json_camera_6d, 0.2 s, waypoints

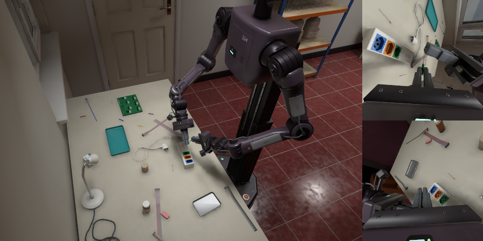R 28 117 1330, 18 98 -3, -76 16 63, 2. L 71 103 1369, -64 -9 76, -28 -90 -34, 5. Base. Camera 1178, 4 -72 -70
{"right": {"position": [0.028, 0.117, 1.330], "rotation": [-0.622, 0.086, -0.778, -0.763, 0.156, 0.627], "gripper": 0.002}, "left": {"position": [0.071, 0.103, 1.369], "rotation": [-0.715, 0.432, -0.551, -0.279, -0.898, -0.341], "gripper": 0.005}, "base": [0.000, 0.000, 0.000]}

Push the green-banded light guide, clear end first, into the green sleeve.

{"right": {"position": [0.028, 0.116, 1.332], "rotation": [-0.622, 0.086, -0.778, -0.763, 0.156, 0.627], "gripper": 0.000}, "left": {"position": [0.072, 0.103, 1.369], "rotation": [-0.714, 0.432, -0.551, -0.279, -0.898, -0.341], "gripper": 0.000}, "base": [0.000, 0.000, 0.000]}
